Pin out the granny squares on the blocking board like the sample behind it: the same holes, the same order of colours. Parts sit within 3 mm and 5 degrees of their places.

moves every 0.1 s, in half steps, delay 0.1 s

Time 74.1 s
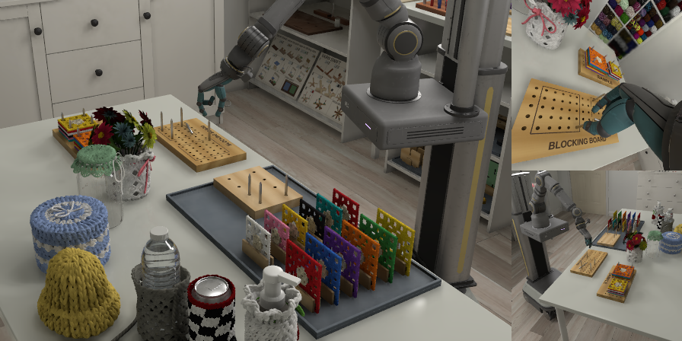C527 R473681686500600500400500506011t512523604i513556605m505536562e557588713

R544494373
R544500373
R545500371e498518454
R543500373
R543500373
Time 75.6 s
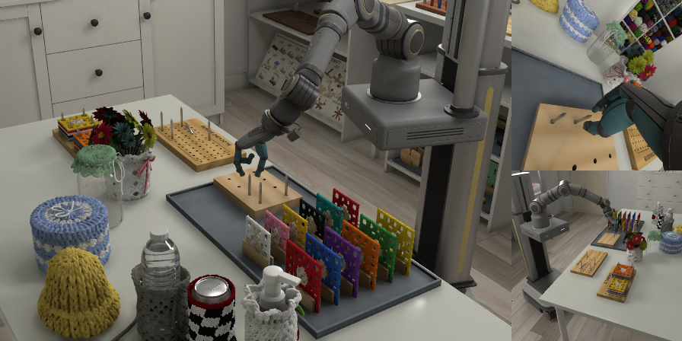C527 R498688613500600500400500506011t512523604i513556605m505536562e558608678

hold
hold
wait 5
R498498504
hold
hold
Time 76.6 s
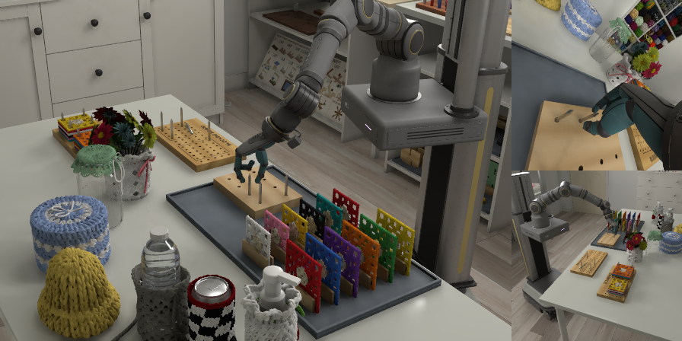C527 R498691613500600500400500506011t512523604i513556605m505536562e557610677

R499498502
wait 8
R497498501
hold
hold
hold
hold
Rt500505500i500496500
hold
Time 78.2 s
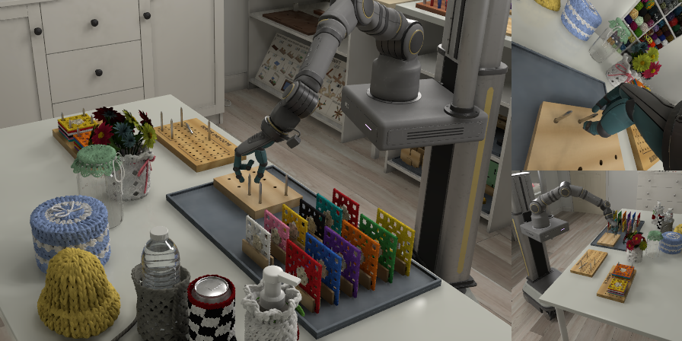C527 R498691613500600500400500506011t512523604i513556605m505536562e557610677

Rt500505500i500496500
Rt500505500i500496500
Rt500504500i500496500
Rt500504500i500496500
Rt500505500i500496500
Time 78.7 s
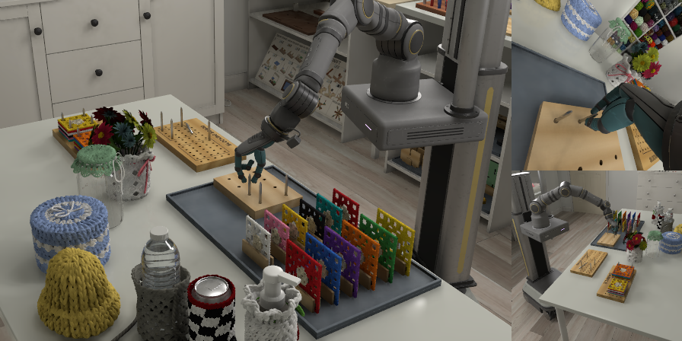C527 R498691613500600500400500506001t513530605i513550605m505536562e557610677

Ri500496500
Rt500501500i500498500
Rt500502499i500497499m500500499
Rm500500498
Rt501505499i501496499
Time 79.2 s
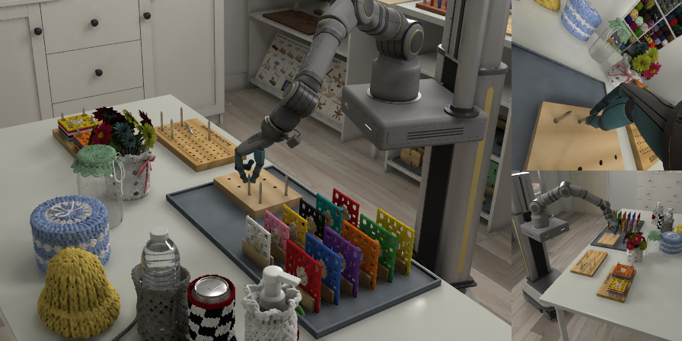C527 R498691613500600500400500506000t512532605i513548606m505536562e557610677

Rm500500498
hold
hold
hold
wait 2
R499486502
